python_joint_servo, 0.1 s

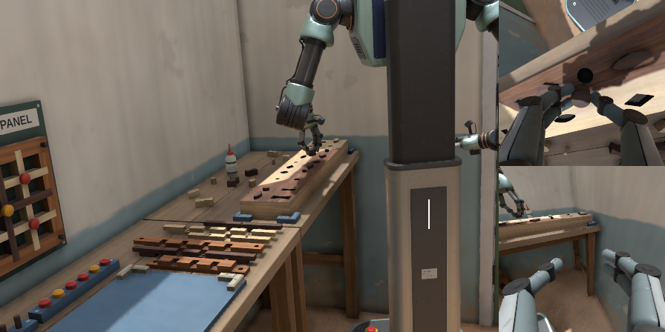R joints -32 24 87 129 -50 -36, 334 -214 75, 65 73 -21, 75 -67 0, 58, tips 0 -38 146, 12 37 147, -12 37 147. L joints -18 23 122 27 -96 -35, 339 283 109, 9 -10 -99, -66 74 -14, 22, tips 0 20 145, 12 -19 147, -12 -20 147. Torso joints 863. Base. Camera -1608 460 534, 97 3 -23, 1 -100 -9
right.servo_j([-0.562, 0.413, 1.519, 2.248, -0.879, -0.621])
right.gripper.move(0.058)
right.move_thumb(0.000, -0.038, 0.146)
right.move_index(0.012, 0.037, 0.147)
right.move_middle(-0.012, 0.037, 0.147)
left.servo_j([-0.314, 0.399, 2.138, 0.466, -1.670, -0.616])
left.gripper.move(0.022)
left.move_thumb(0.000, 0.020, 0.145)
left.move_index(0.012, -0.019, 0.147)
left.move_middle(-0.012, -0.020, 0.147)
torso.move(0.863)
base.move(0.000, 0.000, 0.000)

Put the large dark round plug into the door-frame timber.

left.servo_j([-0.339, 0.398, 2.149, 0.470, -1.648, -0.613])
left.gripper.move(0.007)
left.move_thumb(0.000, 0.014, 0.143)
left.move_index(0.012, -0.014, 0.145)
left.move_middle(-0.012, -0.015, 0.145)
